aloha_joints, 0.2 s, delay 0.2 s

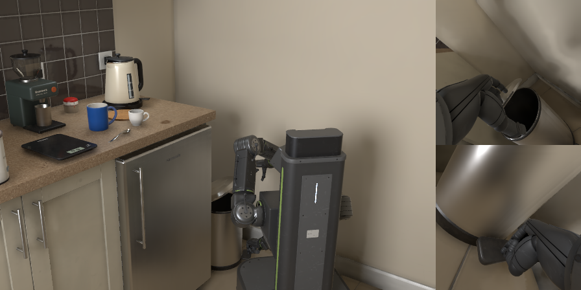R joints 57 6 -113 58 -19 -29 111, 566 59 55, 30 17 -94, 81 47 35, 0, tips 18 37 67, 15 36 103, 5 36 63, -8 34 56, -19 32 50. L joints 140 -7 -134 88 98 -81 119, 558 38 515, 22 22 -95, -68 -67 -30, 48, tips 13 2 104, 12 -81 105, 5 -36 62, -8 -33 56, -18 -33 50. Torso joints 95. Camera -1706 630 1512, 93 -16 -34, -17 -99 1
[2.449, -0.116, -2.346, 1.542, 1.716, -1.407, 2.083, 0.59, 0.013, 0.002, 0.104, 0.012, -0.081, 0.105, 0.005, -0.036, 0.062, -0.008, -0.033, 0.056, -0.018, -0.033, 0.050, 0.988, 0.111, -1.977, 1.006, -0.334, -0.508, 1.935, 0.00, 0.018, 0.037, 0.067, 0.015, 0.036, 0.103, 0.005, 0.036, 0.063, -0.008, 0.034, 0.056, -0.019, 0.032, 0.050, 0.095]

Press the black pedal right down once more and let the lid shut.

[2.446, -0.117, -2.347, 1.546, 1.713, -1.404, 2.089, 0.59, 0.013, 0.001, 0.103, 0.012, -0.081, 0.105, 0.005, -0.036, 0.062, -0.008, -0.033, 0.056, -0.018, -0.033, 0.050, 1.141, 0.250, -2.014, 1.320, -0.172, -0.623, 1.835, 0.00, 0.018, 0.037, 0.068, 0.014, 0.040, 0.104, 0.005, 0.036, 0.063, -0.008, 0.033, 0.057, -0.018, 0.032, 0.050, 0.096]
